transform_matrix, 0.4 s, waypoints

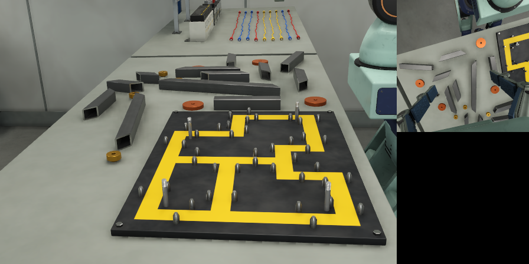R 274 -223 1105, 0 0 -100, 0 100 0, 138. Base. Camera 322 1110 1251, 13 -92 -37, -99 -12 -5
matrix: -1.000 0.000 0.000 0.274 0.000 1.000 0.000 -0.223 0.000 0.000 -1.000 1.105; gripper: 0.138
base: 0.000 0.000 0.000

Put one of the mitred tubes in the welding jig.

matrix: -0.901 0.433 -0.001 0.287 0.433 0.901 0.003 -0.267 0.002 0.002 -1.000 1.047; gripper: 0.087
